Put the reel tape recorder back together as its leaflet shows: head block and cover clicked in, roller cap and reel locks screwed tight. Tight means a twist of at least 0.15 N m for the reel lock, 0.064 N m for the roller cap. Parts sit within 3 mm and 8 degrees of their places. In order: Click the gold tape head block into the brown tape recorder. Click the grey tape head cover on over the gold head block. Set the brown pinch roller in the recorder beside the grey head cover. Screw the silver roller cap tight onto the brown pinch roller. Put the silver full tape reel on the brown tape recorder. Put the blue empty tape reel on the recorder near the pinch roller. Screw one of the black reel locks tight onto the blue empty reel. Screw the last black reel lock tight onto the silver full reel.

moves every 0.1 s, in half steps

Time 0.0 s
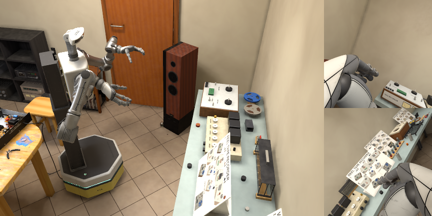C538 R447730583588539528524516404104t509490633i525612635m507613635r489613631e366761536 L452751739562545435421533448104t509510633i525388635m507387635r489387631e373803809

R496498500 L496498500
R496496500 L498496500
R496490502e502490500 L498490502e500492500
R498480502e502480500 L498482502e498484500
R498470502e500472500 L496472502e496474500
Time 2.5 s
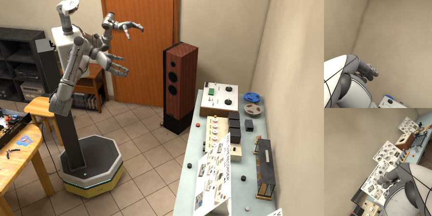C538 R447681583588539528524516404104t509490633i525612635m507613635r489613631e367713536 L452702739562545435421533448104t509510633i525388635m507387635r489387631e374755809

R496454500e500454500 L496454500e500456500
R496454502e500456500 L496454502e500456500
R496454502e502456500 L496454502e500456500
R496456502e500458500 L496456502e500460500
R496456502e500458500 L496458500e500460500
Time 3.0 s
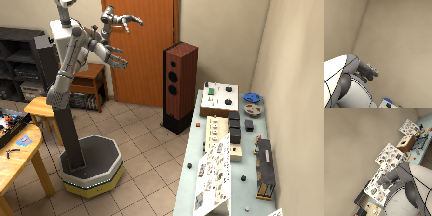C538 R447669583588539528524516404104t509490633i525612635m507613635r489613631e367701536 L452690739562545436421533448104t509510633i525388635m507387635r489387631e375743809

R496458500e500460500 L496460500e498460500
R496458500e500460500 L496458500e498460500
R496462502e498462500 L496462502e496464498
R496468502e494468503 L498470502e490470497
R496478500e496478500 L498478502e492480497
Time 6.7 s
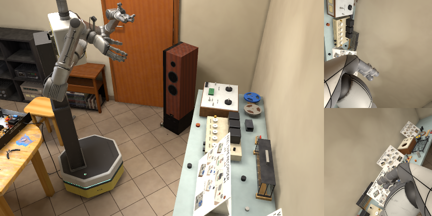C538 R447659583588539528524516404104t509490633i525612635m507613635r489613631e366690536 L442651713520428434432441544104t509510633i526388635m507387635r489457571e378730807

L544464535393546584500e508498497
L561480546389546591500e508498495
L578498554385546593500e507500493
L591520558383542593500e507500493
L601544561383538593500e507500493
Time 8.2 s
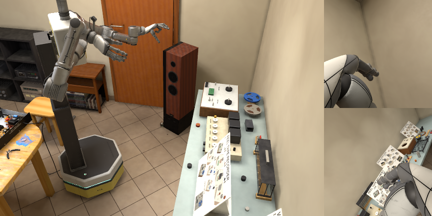C538 R447659583588539528524516404104t509490633i525612635m507613635r489613631e366690536 L504720761577563493442565450104t509510633i526388635m506387635r489457571e383728805

L484646572431438536500e512494497
L469634570443436530500e512492497
L459620567454436525500e510494497
L453604564464436522500e510494495
L448590560474440519500e511494495
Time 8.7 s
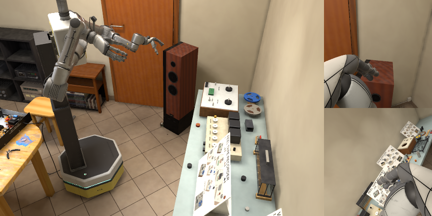C538 R447659583588539528524516404104t509490633i525612635m507613635r489613631e366690536 L496755779564577496476515404104t509510633i526388635m506387635r489457571e384727805

L446576554482444516500e510494497
L447562548487450511500e510496497
L452548539493456509500e508496497
L457538533497464508500e508496495
L465528526499472506500e506498495
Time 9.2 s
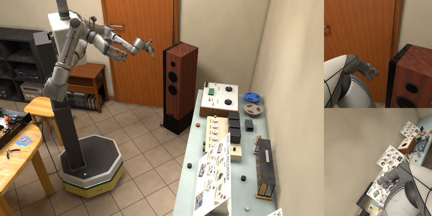C538 R447659583588539528524516404104t509490633i525612635m507613635r489613631e366690536 L483771791555583512518503402104t509510633i526388635m506387635r489457571e385726805

L474518519498480504500e504498498
L481510512498488504500e504498498
L491504507e504498498
hold
hold
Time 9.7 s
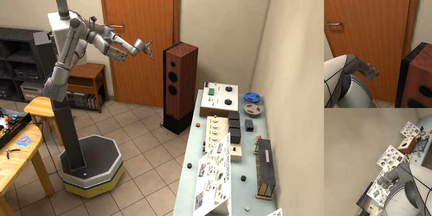C538 R447659583588539528524516404104t509490633i525612635m507613635r489613631e365690536 L479774794551584517527502404104t509510633i526388635m506387635r489457571e385726805

hold
hold
hold
L494496503
hold
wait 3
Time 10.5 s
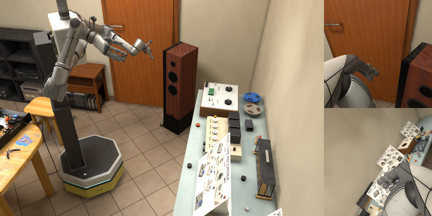C538 R447659583588539528524516404104t509490633i525612635m507613635r489613631e365690536 L479774794551584517527503404104t509510633i526388635m506387635r489457571e385726805

B503497498
B508492494
B513487490
B517482487
L502498498502498500500 B522477483
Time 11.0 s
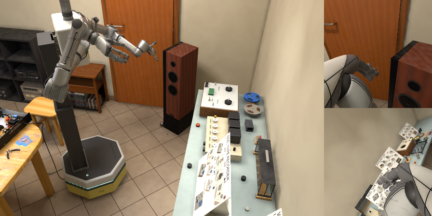C538 R452659577588539525520516403104t509490633i525612635m507613635r489613631e368690533 L490774786552584515524502403104t509510633i526388635m506387635r489457571e395726801

L500498498 B526473480
L500498498500500500500 B530469476
L498498498 B534465473
B538461471
B540457469
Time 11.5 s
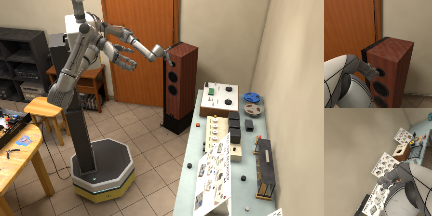C538 R464659556591539517511516402104t509490633i525612635m507613635r489613631e377690521 L522774761553584510515503401104t509510633i526388635m506387635r489457571e427726785

B543454466
B545452464
B548450462
B548448462
B549447461
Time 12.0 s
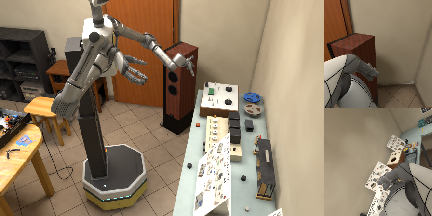C538 R479659523592539504498516401104t509490633i525612635m507613635r489613631e387690501 L565774718554584503501503400104t509510633i526388635m506387635r489457571e473726756

B550446460
B551446460
B551446460
B550446460
B548448461
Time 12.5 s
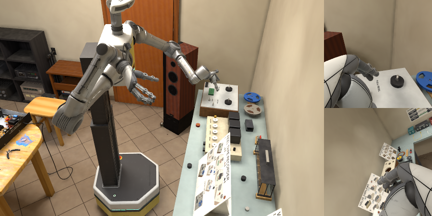C538 R489659490592539492484516403104t509490633i525612635m507613635r489613631e395690479 L600774672554584496488503401104t509510633i526388635m506387635r489457571e518726718

B547449462
B545452464
B543455467
B541457469
B537461471
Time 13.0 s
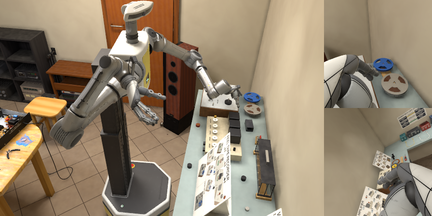C538 R494659454590539479471516406104t509490633i525612635m507613635r489613631e400690457 L630774618553584488474503403104t509510633i526388635m506387635r489457571e552726679

B534465473
B530469476
B526473480
B521478484
B517483487
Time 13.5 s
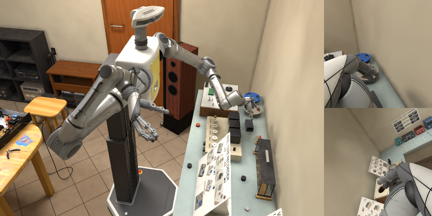C538 R495659434588539472464516408104t509490633i525612635m507613635r489613631e401690444 L642774588552584484467503406104t509510633i526388635m506387635r489457571e571726653

B513487490
B508492494
hold
hold
hold
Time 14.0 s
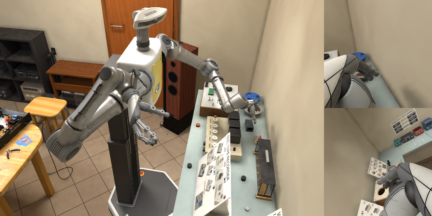C538 R495659430587539471462516409104t509490633i525612635m507613635r489613631e401690441 L645774582551584483465503406104t509510633i526388635m506387635r489457571e575726646

hold
hold
hold
E510506
E534522
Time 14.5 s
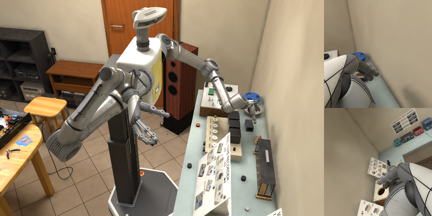C538 R495659430587539471462516409104t509490633i525612635m507613635r489613631e401690441 L645774582551584483465503406104t509510633i526388635m506387635r489457571e576726646

E568544
E601565
E621578
E625580
E611571
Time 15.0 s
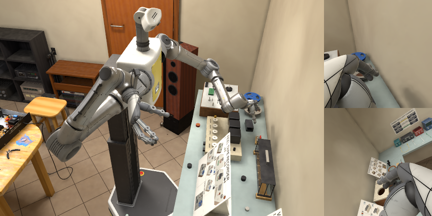C538 R495659430587539471462516409104t509490633i525612635m507613635r489613631e401690441 L645774582551584483465503406104t509510633i526388635m506387635r489457571e575726646

E582552
hold
L498498504
hold
hold
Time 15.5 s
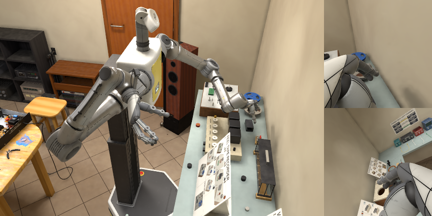C538 R495659430587539471462516409104t509490633i525612635m507613635r489613631e401690441 L645774582551584483465503406104t509510633i526388635m506387635r489457571e575726646

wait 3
Li499500500m500501500
Li497500500m499513501
Li494500500m499546486
Li493500500m499557464
Li494500500m501545452
